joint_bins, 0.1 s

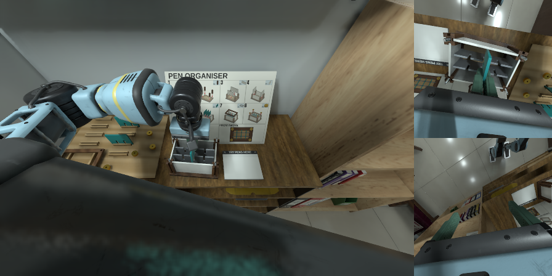R joints 17 120 29 130 -50 90 -132, 290 -321 359, 0 0 -100, 0 100 0, 110. L joints 94 38 -81 120 -100 96 -89, 394 136 125, 1 1 -100, -18 98 1, 4. Torso joints 471. Base. Head 15 53. Camera 141 19 542, 58 15 -80, 26 -97 0

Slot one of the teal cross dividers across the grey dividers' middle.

128 128 128 128 128 128 128 255 126 128 126 127 125 126 128 0 128 128 128 128 128 128
